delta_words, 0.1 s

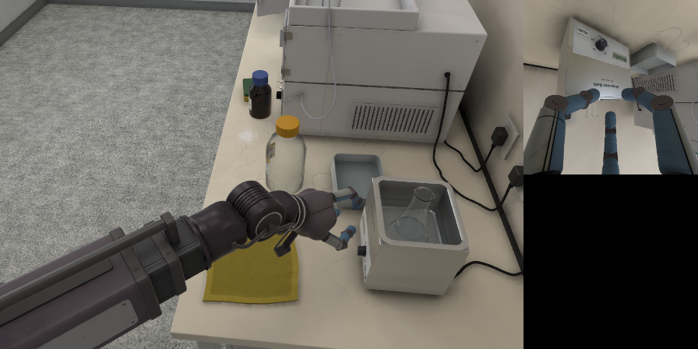R 162 623 504, 70 58 43, -19 -43 88, 38, tips 0 -27 146, 24 13 146, -24 13 147. Camera 804, 0 71 70, 100 0 0

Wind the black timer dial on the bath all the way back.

R down 27 tipaway 0 open 1t500500500i500500500m500500500
